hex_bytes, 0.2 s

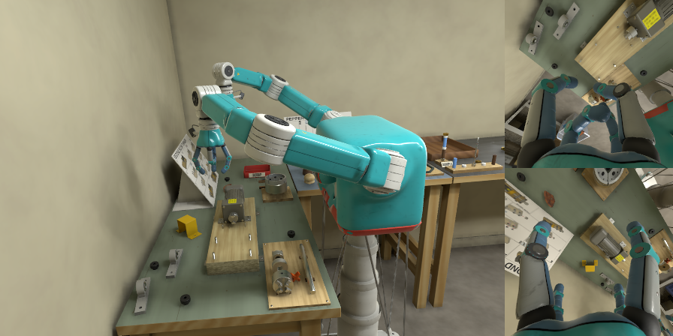R -119 261 1299, 0 100 0, 0 0 -100, 126, tips 0 -73 123, 72 0 123, 0 72 123, -72 0 123. L -145 313 893, -4 100 -5, -1 5 100, 0, tips 0 18 123, 30 0 123, 0 17 79, -30 0 123. Base. Camera 634, -3 33 94, 100 8 0

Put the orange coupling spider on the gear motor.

80080080080080080000080080080080080080080080080080080080078A77C90286A85A7E3FFF800800800800800800800800800800800800800800800
